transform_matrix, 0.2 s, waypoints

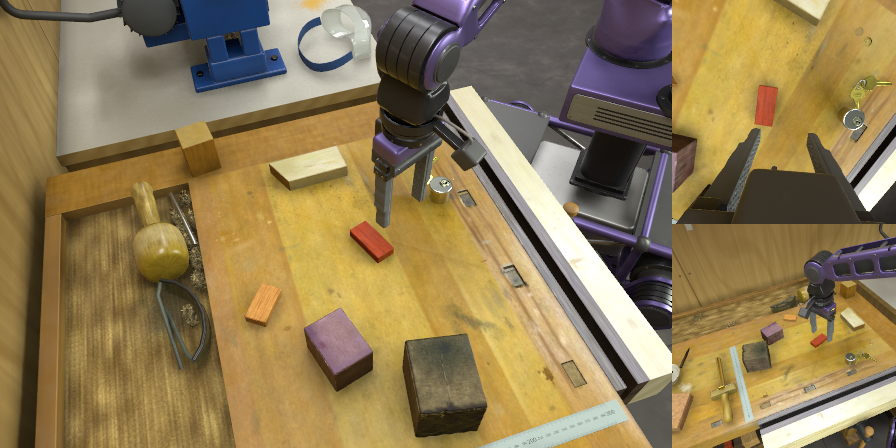R 223 583 85, 4 -2 -100, -36 -93 1, 56. Camera 44 1041 649, 33 -54 -78, -88 -47 -5
matrix: 0.934 -0.356 0.038 0.223 -0.355 -0.935 -0.022 0.583 0.043 0.007 -0.999 0.085; gripper: 0.056

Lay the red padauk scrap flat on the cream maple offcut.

matrix: 0.910 -0.412 0.044 0.250 -0.412 -0.911 -0.020 0.600 0.049 0.000 -0.999 0.065
